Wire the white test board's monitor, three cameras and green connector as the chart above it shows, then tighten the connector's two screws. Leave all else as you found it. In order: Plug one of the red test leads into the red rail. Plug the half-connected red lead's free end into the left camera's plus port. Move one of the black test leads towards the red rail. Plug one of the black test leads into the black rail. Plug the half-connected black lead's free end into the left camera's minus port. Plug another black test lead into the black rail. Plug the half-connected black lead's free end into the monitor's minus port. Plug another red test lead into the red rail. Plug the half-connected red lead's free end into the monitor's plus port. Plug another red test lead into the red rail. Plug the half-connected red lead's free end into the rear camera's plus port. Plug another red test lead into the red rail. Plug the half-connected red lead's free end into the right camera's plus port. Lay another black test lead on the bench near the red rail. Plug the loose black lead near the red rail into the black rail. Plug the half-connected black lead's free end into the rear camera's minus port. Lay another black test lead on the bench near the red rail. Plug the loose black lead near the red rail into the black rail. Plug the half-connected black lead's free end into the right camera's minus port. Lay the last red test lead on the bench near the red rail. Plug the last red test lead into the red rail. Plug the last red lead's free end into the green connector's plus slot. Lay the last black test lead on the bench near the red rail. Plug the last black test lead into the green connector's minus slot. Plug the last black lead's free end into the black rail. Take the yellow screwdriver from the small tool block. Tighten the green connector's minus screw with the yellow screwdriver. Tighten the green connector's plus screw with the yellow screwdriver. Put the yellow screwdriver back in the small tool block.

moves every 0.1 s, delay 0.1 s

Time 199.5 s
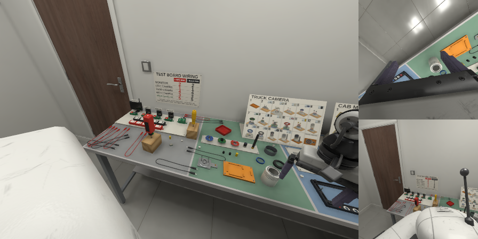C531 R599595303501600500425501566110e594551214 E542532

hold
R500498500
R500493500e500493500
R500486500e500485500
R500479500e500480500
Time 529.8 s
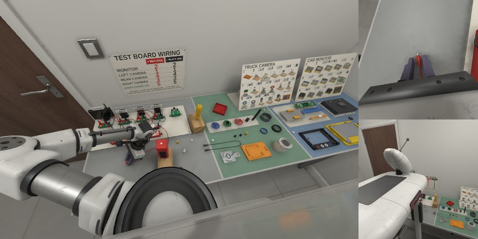C552 R434663306449579465443500582022e413565273 E489552

hold
hold
hold
hold
R500488499
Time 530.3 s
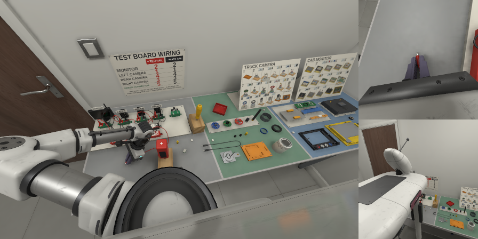C552 R434663306449579465443500582008e413565273 E489552

R501475500
R505465505500505500500
R511463512500511500500
R520474521499519500500e510480518
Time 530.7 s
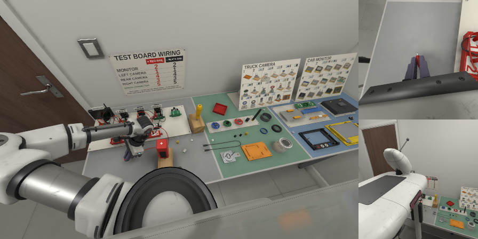C552 R436652308448579468447499585008e413559271 E489552

R528488529499526500500e513490532
R531495533500529500500e514495534
R532495533501529500500
R532495532500530500500
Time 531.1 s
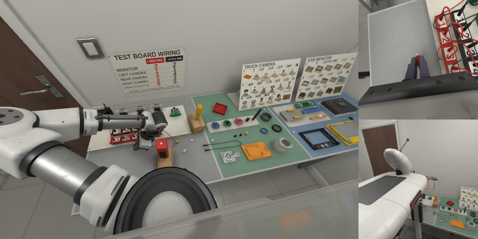C552 R447646320439579489483500599008e418553282 E489552

R532495532500530500500
R532496532500530500500
R532498533501529499500
R532500532501529499500e508504515
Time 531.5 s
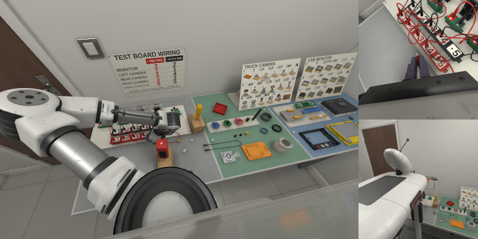C552 R462644334440578517528500596008e424551293 E489552

R532502532500530500500e503512512
R532504532500530500500
R532506532500529499500
R532506532501530499500
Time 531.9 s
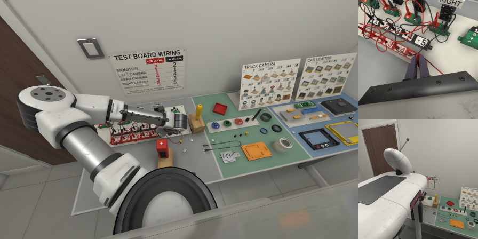C552 R476645348454579541567501574008e428554300 E489552

R531506532501530500500
R532506532500530500500
R530508531500528499500
R523517525500522499500
